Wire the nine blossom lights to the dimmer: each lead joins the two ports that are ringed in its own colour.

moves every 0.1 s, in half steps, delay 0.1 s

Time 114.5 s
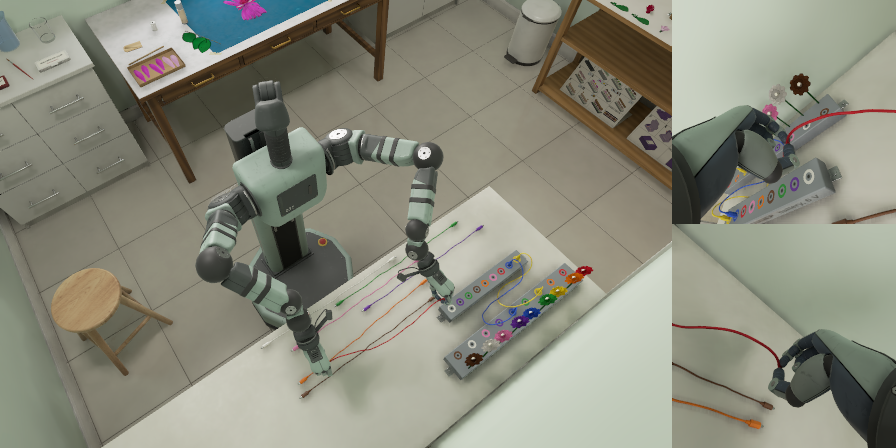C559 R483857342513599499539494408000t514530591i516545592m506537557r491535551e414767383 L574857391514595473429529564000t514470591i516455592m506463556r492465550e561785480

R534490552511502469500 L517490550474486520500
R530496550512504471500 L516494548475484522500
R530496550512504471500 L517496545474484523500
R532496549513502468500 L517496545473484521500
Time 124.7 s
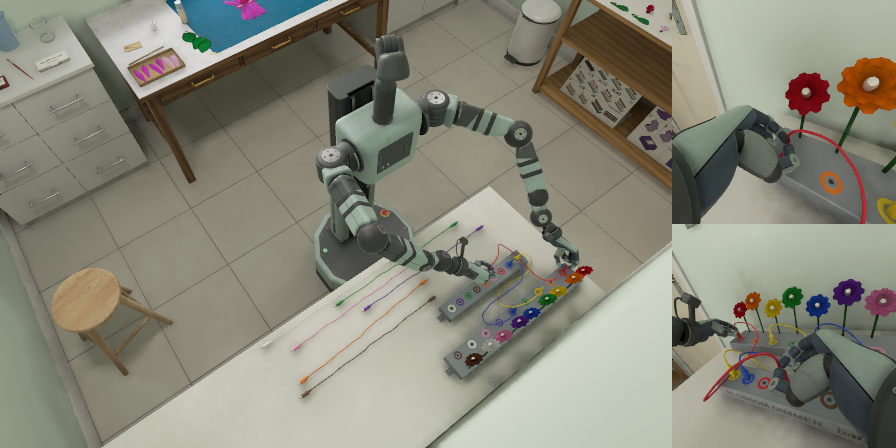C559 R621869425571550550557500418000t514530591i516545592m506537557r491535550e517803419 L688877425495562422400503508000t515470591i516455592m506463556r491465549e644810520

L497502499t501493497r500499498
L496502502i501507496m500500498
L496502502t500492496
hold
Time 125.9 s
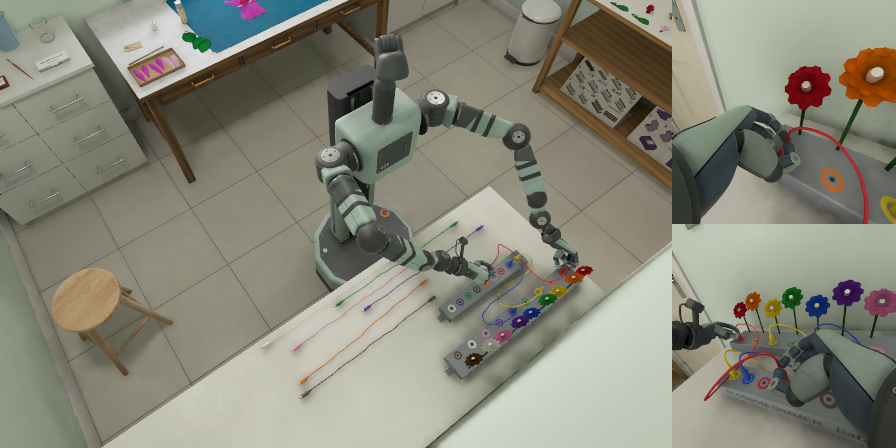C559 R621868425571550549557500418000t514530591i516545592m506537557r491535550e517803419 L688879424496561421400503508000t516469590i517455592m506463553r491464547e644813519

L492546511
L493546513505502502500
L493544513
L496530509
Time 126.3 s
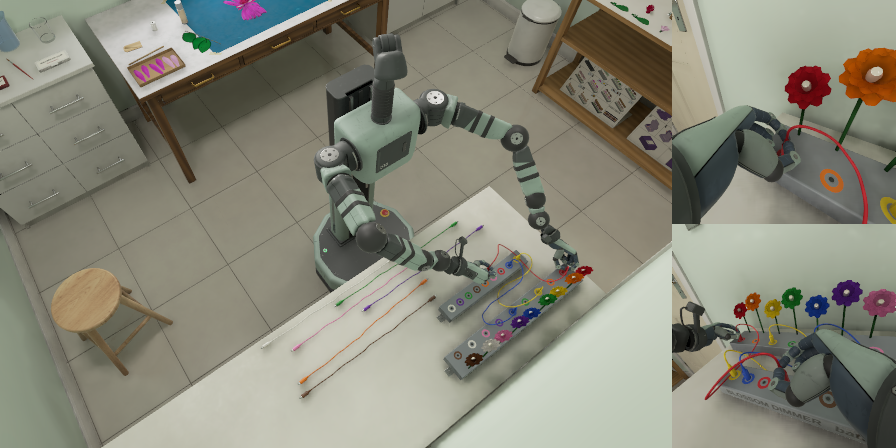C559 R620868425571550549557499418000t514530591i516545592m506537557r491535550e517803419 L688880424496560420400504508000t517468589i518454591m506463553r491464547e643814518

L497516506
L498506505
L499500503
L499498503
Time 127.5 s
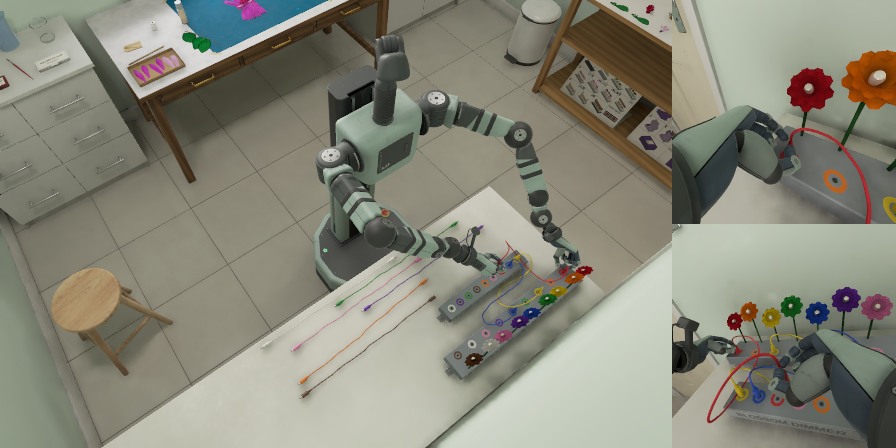C559 R629862428579549538541503409000t514530591i516545592m506537557r491535550e522799421 L689878425495562422400502509006t515474591i515448591m506464559r491466553e644811520

R545456522504534500500 L498452539i499497500
R544458520504532500500 L494436544
R532474517503528501500 L486430550498502501500
R518496513503522501500 L481434555498506501500
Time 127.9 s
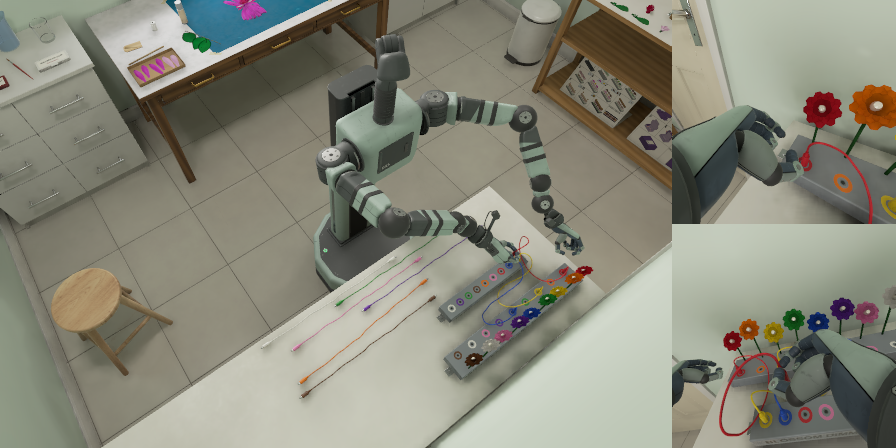C559 R640853431586548519519506402000t514530591i516545592m506537557r491535550e532798428 L688867435495562422400503509012t514478591i514443591m505464562r491466555e648803531

R500526504503516501500 L480462566496512502500
R485552497 L484490578493518504500
R478564493500502500500 L488512590491524505500
R477566490 L488524594488528504500
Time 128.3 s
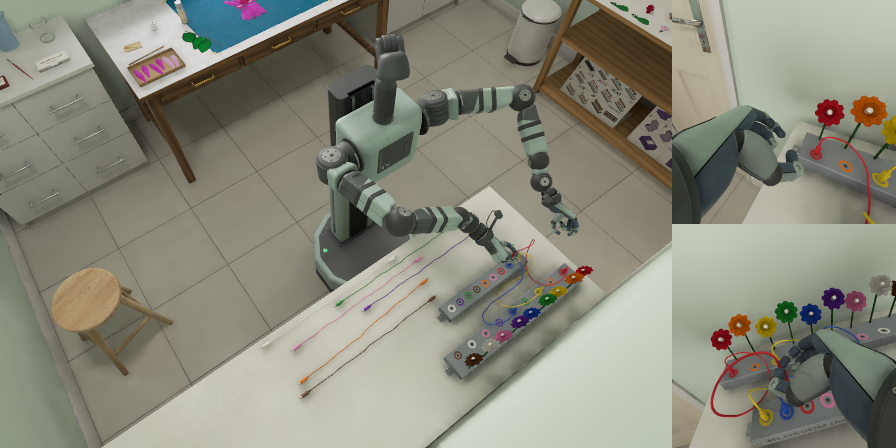C559 R640860432587548512509508401000t514530591i516545592m506537557r491535550e537803432 L685861451485559421402501519012t514478591i514443591m505464562r491466555e649799550

R481558490 L489530596488528504500
R486546491 L492528592491526505500
R491534496 L493520573493520504500
R495520498 L494514553493514504500
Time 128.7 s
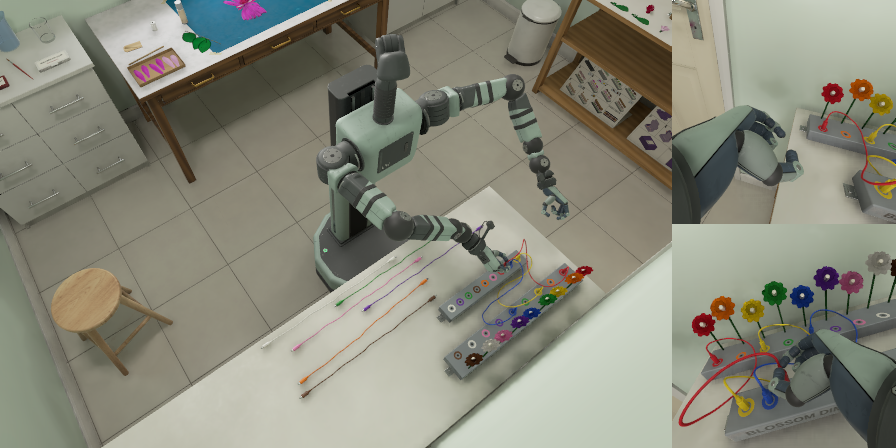C559 R637872430587548512509508401000t514530591i516545592m506537557r491535550e537808431 L683867471468552421407500538012t514478591i514443591m505464562r491466555e646805569

R497510499 L494508528496508502500
hold
R497498499 L498498501
hold
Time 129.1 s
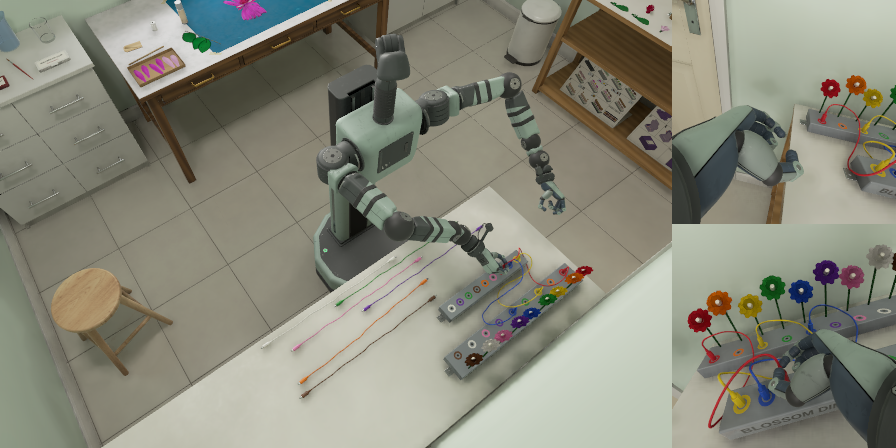C559 R637874429587548512509508401000t514530591i516545592m506537557r491535550e537810432 L682869476463550422409500542012t514478591i514443591m505464562r491466555e645807574

R497498499
R498504496
R501510493
R499510494
R496508497
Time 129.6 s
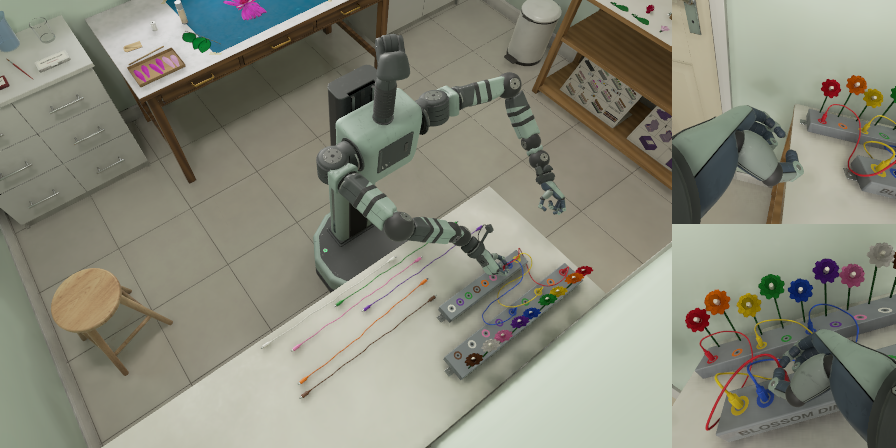C559 R637876429587548512509508401000t514530591i516545592m506537557r491535550e537811432 L682869476463550422409500542012t514478591i514443591m505464562r491466555e645807574

R496506502
R497504504
R497502504
R496502505
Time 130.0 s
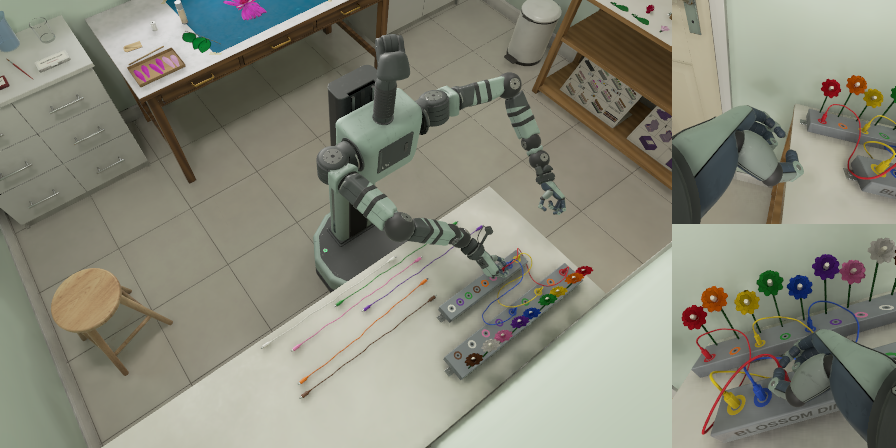C559 R637877428587548512509508401000t514530591i516545592m506537557r491535550e538812433 L682869476463550422409500542012t514478591i514443591m505464562r491466555e645807574

R492502502
hold
R495500498
R497502499
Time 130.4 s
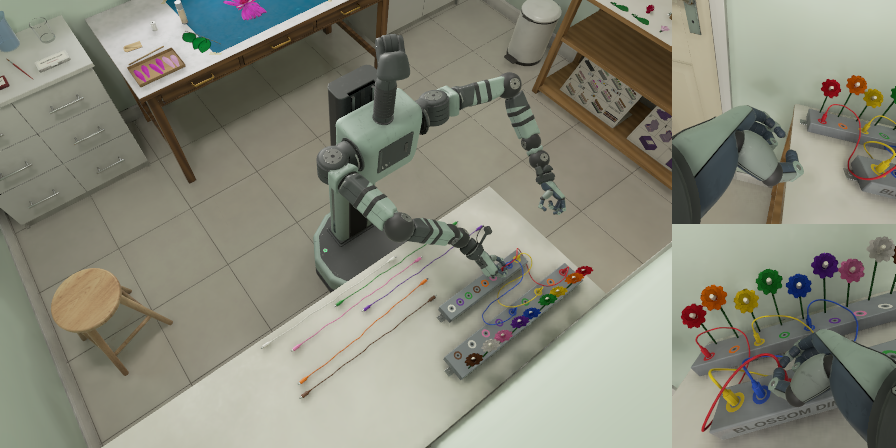C559 R636878429587548512509508401000t515530591i516545592m506537557r491535550e537812432 L682869476463550422409500542012t514478591i514443591m505464562r491466555e645807574

R498504501
R496504505
R494504505t500504498i501496498m500500499
R493506504t500505498i501495498r500501499
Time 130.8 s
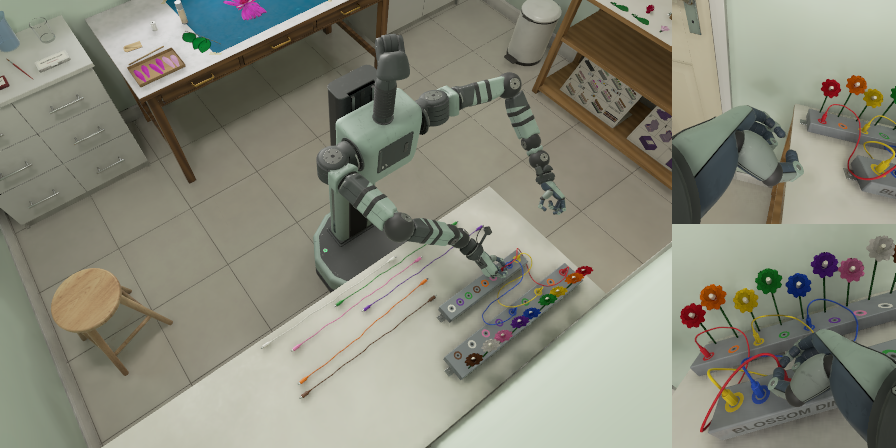C559 R636878429587548512509508401000t515530591i516545592m506537557r491535550e538812432 L682869476463550422409500542012t514478591i514443591m505464562r491466555e645807574

R494506501t500506497i501494497m500500498
Rm500500498r500501498
Rt500507497i501493496
Rm500501498
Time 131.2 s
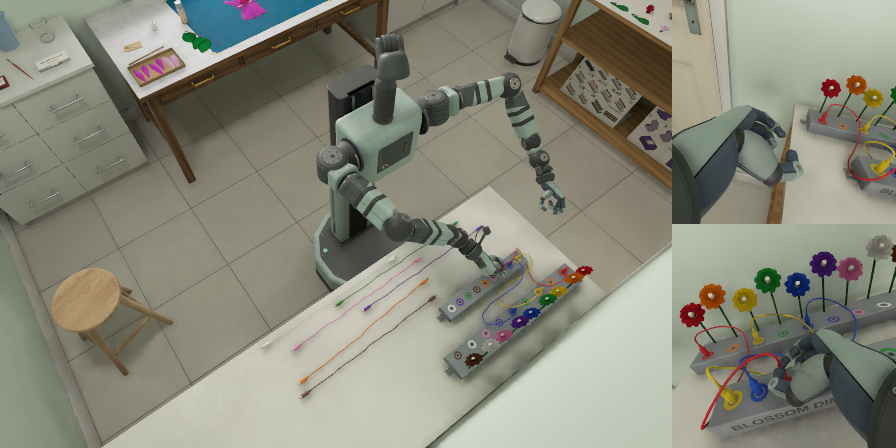C559 R636879429587548512509508401000t515531590i516545592m506537555r491536549e537812432 L682869476463550422409500542012t514478591i514443591m505464562r491466555e645807574

hold
R499502503r500500499
hold
R499510503
R497516504
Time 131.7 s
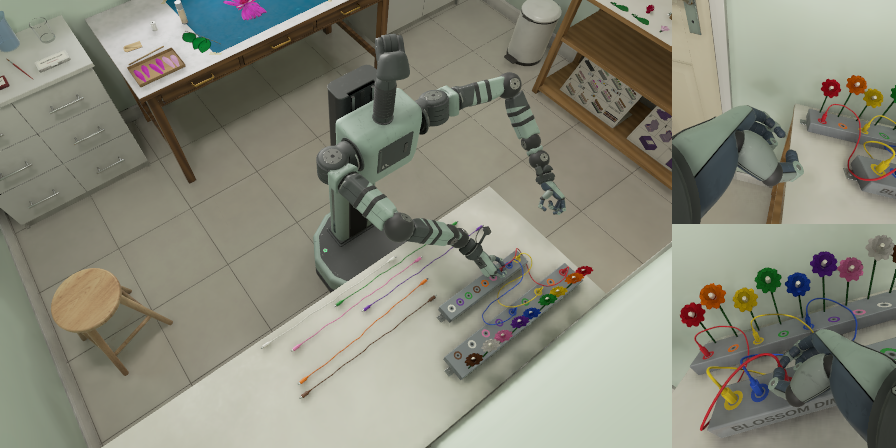C559 R636879429587548512509508401000t515531590i516545592m506538553r491536547e537812432 L682869476463550422409500542012t514478591i514443591m505464562r491466555e645807573

R496522505
R494526505
R495528507
R493530508
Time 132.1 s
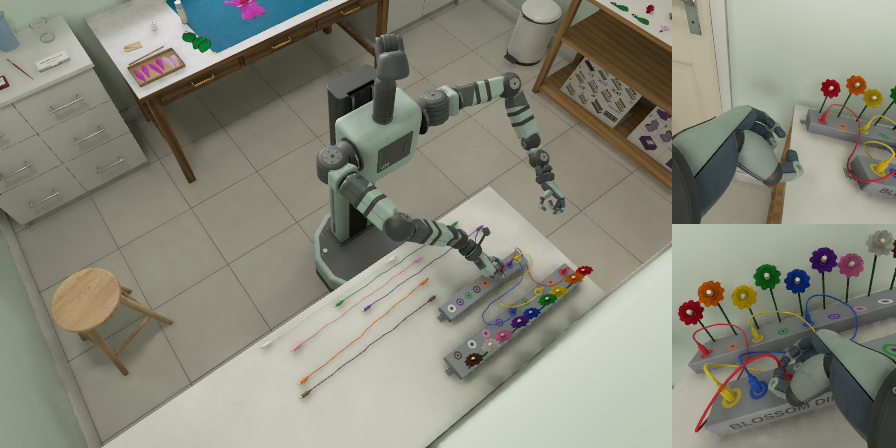C559 R636881429588547511508507401000t515531590i516544592m506538553r491536547e538814433 L682869476463550422409500542012t514478591i514443591m505464562r491466555e645807573

R491530509
hold
R492520506
R494512505
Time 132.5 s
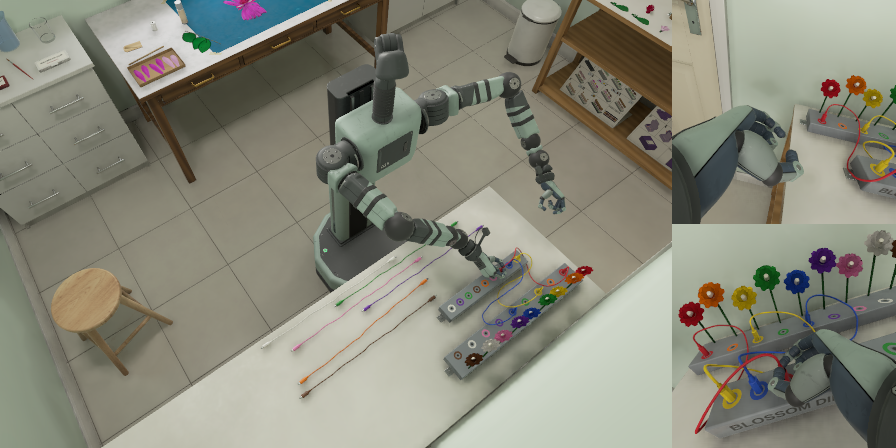C559 R636881429588546510508507401000t515530590i516544591m506538553r491536547e538814434 L682869476463550422409500542012t514478591i514443591m505464562r491466555e645807573

R495506503
R496500500
hold
hold
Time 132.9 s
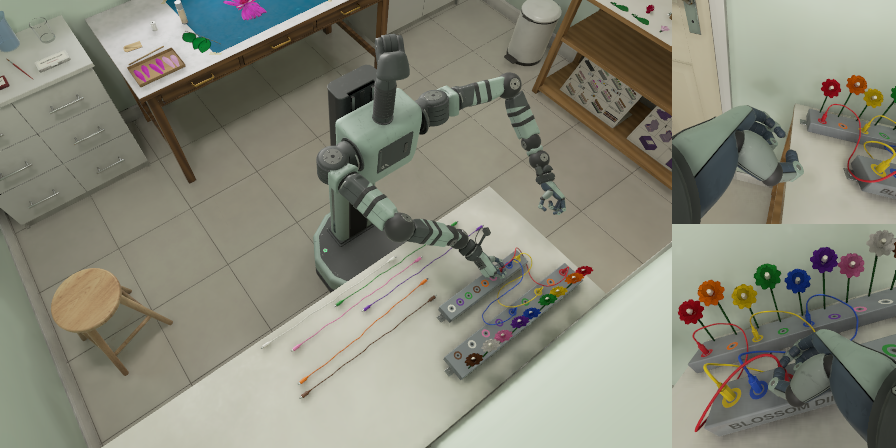C559 R636881429587548512509508401000t515531590i516545592m506538553r491536547e538814433 L682869476463550422409500542012t514478591i514443591m505464562r491466555e645807573

R496500500 L491496496503502496500
R496498500t501503498i501498497m500499502r500500502 L483494489507504492500
R494494501t500496500i499506499m500498506r500498505 L477492482512504489500
R488490499t500492500i499511499m499500506r500499506 L473490478515506485500
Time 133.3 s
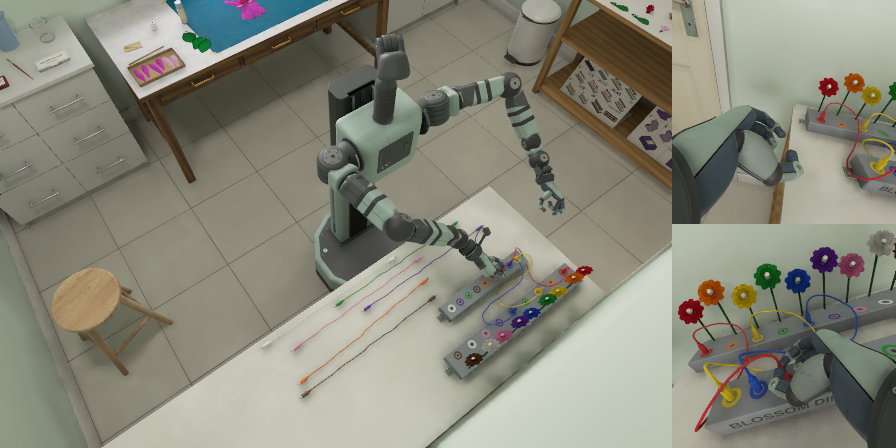C559 R636881429587548512509508401000t515531590i516545592m506538553r491536547e538813433 L681869475464553423410502544012t514478591i514443591m505464562r491466555e645806574

R477480499t499491501i498511500m499500507 L468490474516506483500e506492490
R465468498t500495500r500499504 L465490471518506482500e506492486
R458452502t500498500r500499503e465470471 L465490471520508483500
R454436508 L465490471520508483500
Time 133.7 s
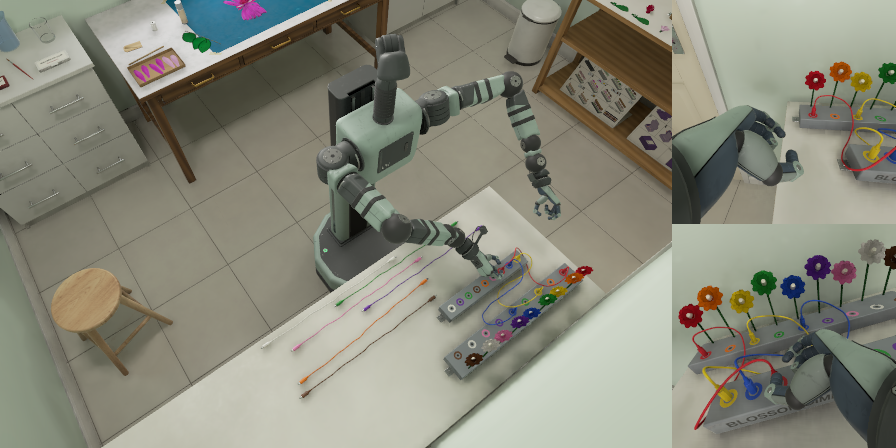C559 R631877429587548512509508401012t514522591i514556591m505537561r491534554e534809430 L675867469468566432412507548012t514478591i514443591m505464562r491466555e645805572

R454430511499500503500 L465490471519508481500
R454432508497498506500 L465490471518508482500
R446456492494496514500 L466490473518506482500
R435480471491494522500 L466490473519506481500
